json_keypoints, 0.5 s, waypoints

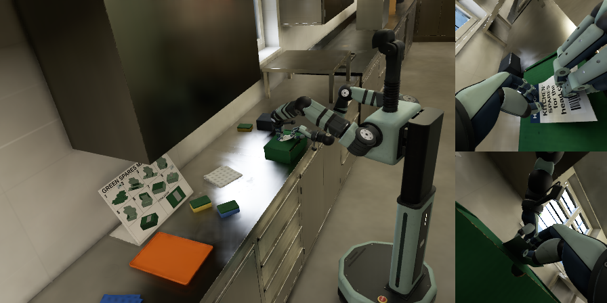R 562 72 1005, 84 22 -50, 49 12 86, 0, tips 13 34 104, 17 45 105, 4 46 105, -10 43 101. L 633 85 992, -3 -4 -100, -69 73 -1, 15, tips 13 -25 104, 18 -53 105, 3 -52 105, -10 -54 102. Base. Camera -633 1511 1975, 69 -55 -48, -67 -73 -14
{"right": {"points": [461.8, 45.7, 1065.4, 557.3, 70.7, 996.4, 567.1, 73.1, 1013.7], "thumb": [12.6, 33.6, 104.0], "index": [17.3, 45.3, 105.3], "middle": [4.1, 45.7, 104.8], "ring": [-10.0, 42.9, 101.1]}, "left": {"points": [636.5, 89.2, 1111.4, 621.3, 97.4, 991.4, 645.3, 72.0, 991.7], "thumb": [12.7, -24.9, 104.3], "index": [17.6, -52.8, 105.4], "middle": [3.4, -52.0, 104.5], "ring": [-10.5, -53.9, 102.1]}, "base": [0.0, 0.0, 0.000]}

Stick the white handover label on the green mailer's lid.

{"right": {"points": [462.9, 45.9, 1065.2, 550.9, 69.1, 983.1, 575.4, 75.1, 1026.4], "thumb": [12.7, 13.7, 103.2], "index": [17.3, 57.8, 105.3], "middle": [4.1, 56.7, 104.8], "ring": [-10.0, 58.0, 102.0]}, "left": {"points": [637.0, 91.3, 1101.5, 618.3, 101.7, 981.8, 645.3, 73.1, 981.6], "thumb": [12.9, -25.0, 104.5], "index": [17.6, -54.4, 106.0], "middle": [2.5, -58.9, 107.5], "ring": [-10.5, -53.8, 102.2]}}
